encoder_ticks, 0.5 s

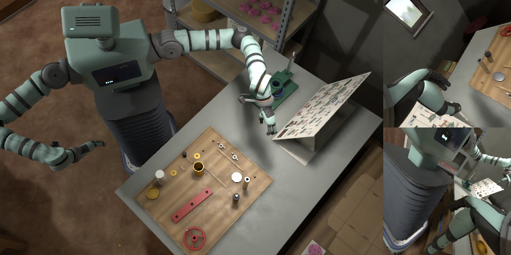R joints 61 80 -65 121 148 -77 -38, 311 -200 177, -27 0 -96, -25 97 7, 81, tips 13 -10 103, 18 89 104, 3 90 105. L joints 16 86 5 99 97 -84 49, 483 510 278, -1 1 -100, -98 -19 1, 42, tips 13 -12 105, 18 -67 105, 4 -67 105. Torso joints 246. Base. Camera 976 129 1447, -44 8 -89, 28 96 -6
2740,2963,1313,3427,3734,1174,1617,81,13,-10,103,18,89,104,3,90,105,2234,3028,2105,3169,3152,1092,2606,42,13,-12,105,18,-67,105,4,-67,105,246,0,0,2048

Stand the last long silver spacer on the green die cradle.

2739,2964,1313,3428,3735,1175,1616,81,13,-10,103,18,89,104,3,90,105,2511,2841,1912,3017,3147,1072,2351,42,13,-12,105,18,-67,105,4,-66,105,246,0,0,2048
